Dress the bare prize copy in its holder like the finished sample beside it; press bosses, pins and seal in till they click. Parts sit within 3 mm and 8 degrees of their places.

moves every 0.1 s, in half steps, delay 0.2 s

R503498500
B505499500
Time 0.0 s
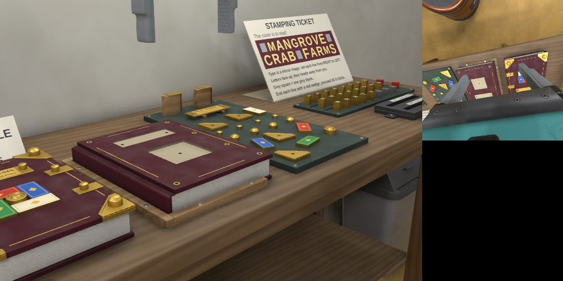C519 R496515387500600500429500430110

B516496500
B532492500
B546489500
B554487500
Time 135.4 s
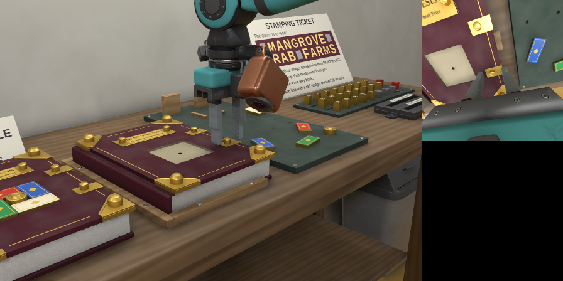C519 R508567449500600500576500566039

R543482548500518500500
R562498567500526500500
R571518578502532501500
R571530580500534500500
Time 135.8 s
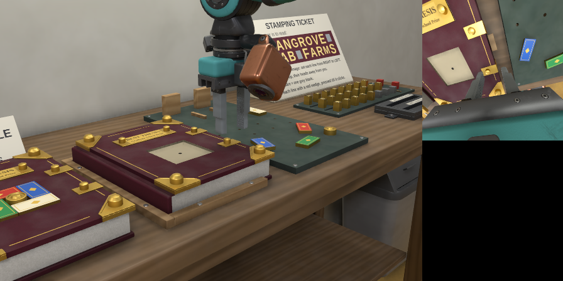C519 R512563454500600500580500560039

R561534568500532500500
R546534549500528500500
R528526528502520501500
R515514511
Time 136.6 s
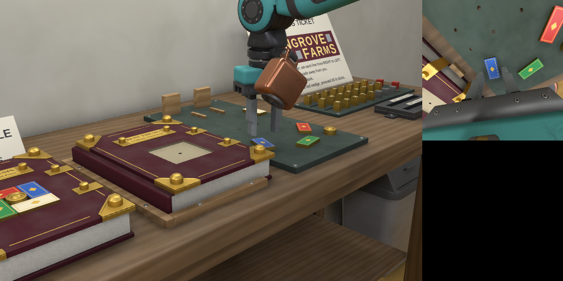C519 R526571470500600500593500538039

R500512500
R500524500
R500530500
R501524498
R503514499
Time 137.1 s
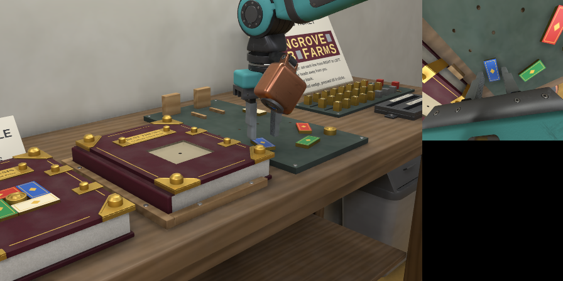C519 R526574470500600500593500538039

hold
R503500499
hold
R501498498
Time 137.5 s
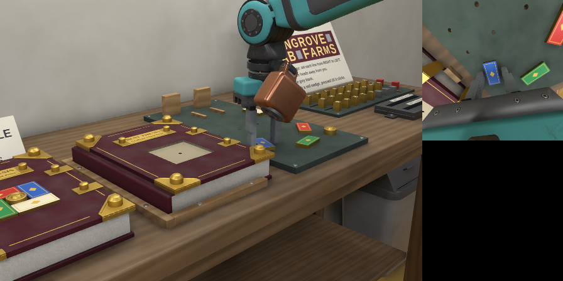C519 R526576470500600500593500538039

hold
hold
hold
R501498498
hold
hold
R501498498500500500484
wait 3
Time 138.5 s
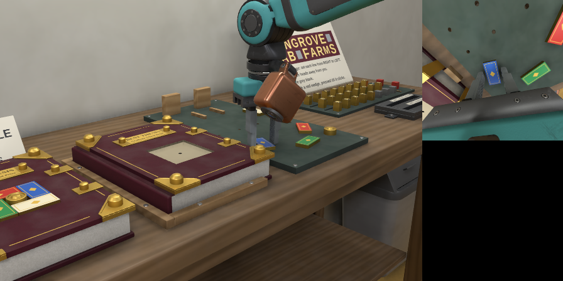C519 R526577469500600500593500538027

R500492500
R500480500500500500495
R493464495500498500500
R482446486500492500500
R458438470500486500500
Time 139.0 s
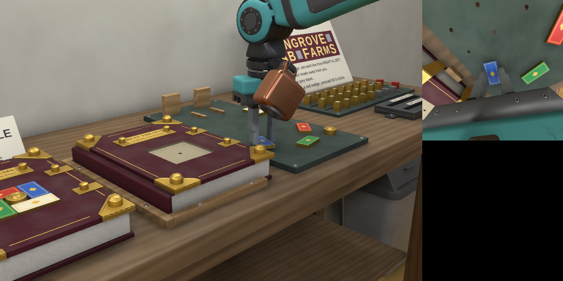C519 R526574470500600500593500538027

R429438453500478500500
R402446436500472500500
R383458425500468500500
R381472421500468500500
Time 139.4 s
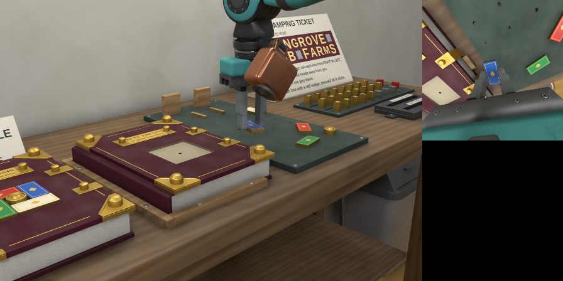C519 R515564463500600500588500548027

R388486427499468502500
R409502438499472502500
R435516456499476502500
R462518474499484502500
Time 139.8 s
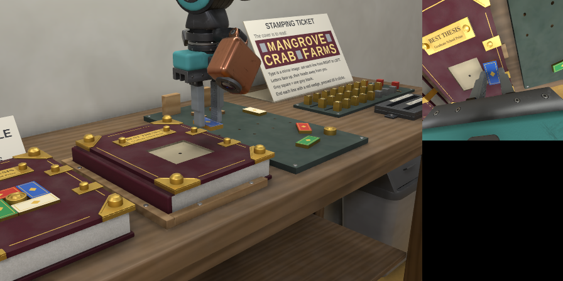C519 R496561450501600500577499564027

R484512488
hold
hold
hold
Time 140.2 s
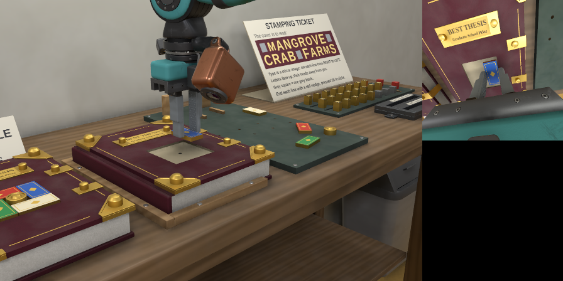C519 R490564447500600500572500569027

hold
hold
hold
R504496501
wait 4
R501510499
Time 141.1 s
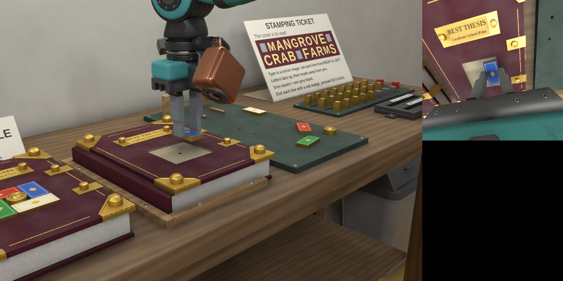C519 R491564447500600500573500569027

R501520499
R501528499
R503524500
R503516500
R503506503
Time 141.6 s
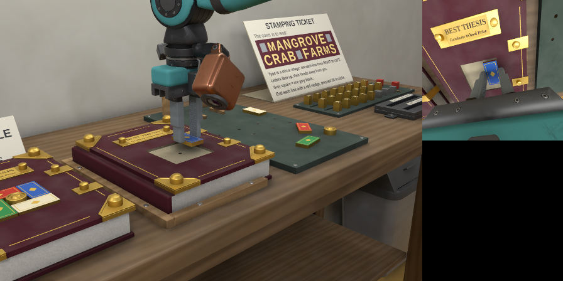C519 R491567447500600500573500569027

hold
hold
hold
R503498500500500500512
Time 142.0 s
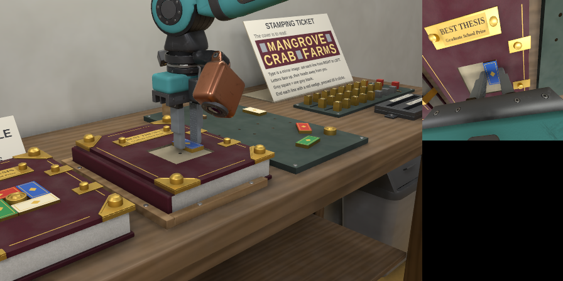C519 R491569447500600500573500569027

hold
hold
hold
R501496499
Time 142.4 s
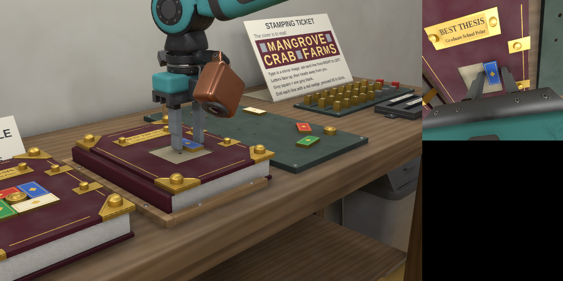C519 R491569447500600500573500569039

R503486500
R506476503500502500500
R525468518500508500500
R546470535500516500500
R578478560500526500500
R599488578500534500500
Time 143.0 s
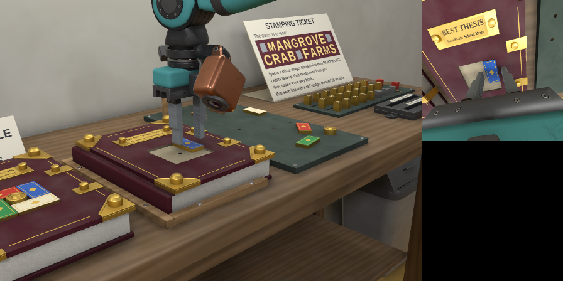C519 R493566449500600500574500567039

R617498591500540500500
R624502598502544501500
R628506601503544499500
R629510602501546498500
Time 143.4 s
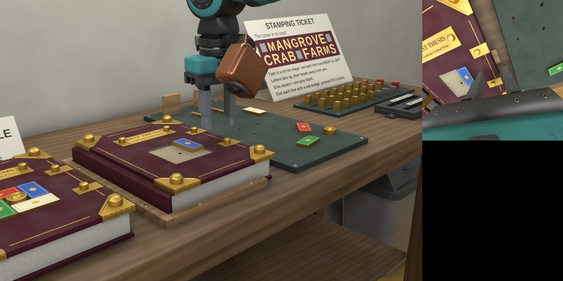C519 R509564462500600499586501551039

R628514600501546498500
R627516599501546498500
R616516593502544499500
R604518583502540498500
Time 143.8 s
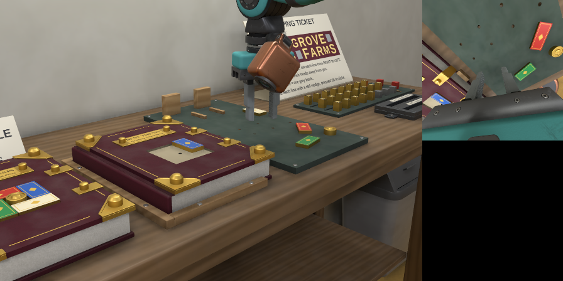C519 R531566480500600499597501526039

R581520563502534500500
R558520544500528500500
R533512524
hold
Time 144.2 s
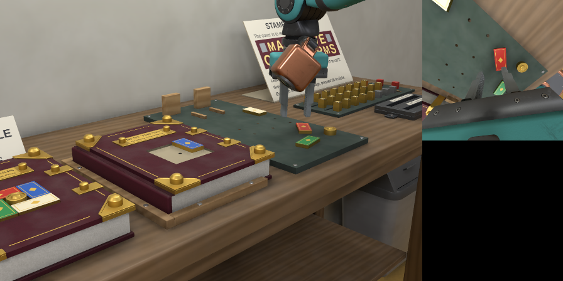C519 R548570494499600500600501503039

R504498502502502498500
hold
hold
R500512498
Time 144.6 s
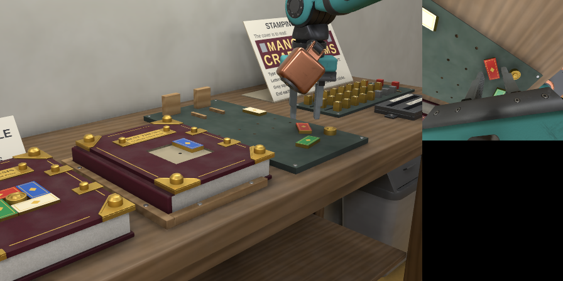C519 R551571496500600500600500497039

R500524498
R500530498
R500526498
hold
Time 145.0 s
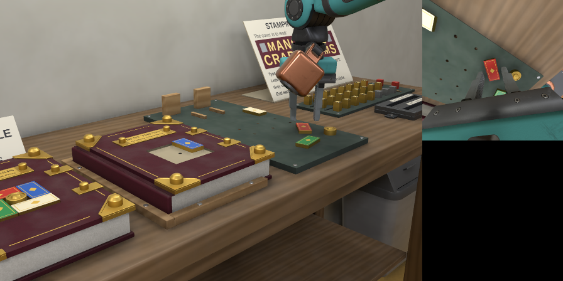C519 R551574496500600500600500497039

hold
hold
R502498498
hold
